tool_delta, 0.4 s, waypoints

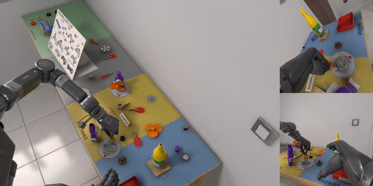R -162 1036 379, 5 57 82, 74 -57 36, 96, tips 15 -12 123, 21 106 124, 4 106 125, -13 107 122, -28 104 102. L -148 1100 628, -1 100 0, -92 -1 39, 0, tips 15 -40 124, 17 -51 126, 6 -44 69, -10 -41 61, -22 -41 55. Base. Camera 1168, 0 77 64, 100 0 0

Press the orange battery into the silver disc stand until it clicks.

R500500500501501500500t500500500 L502505518500499500500t500495499i500505498m500500500r500500500l500500500 B501500500
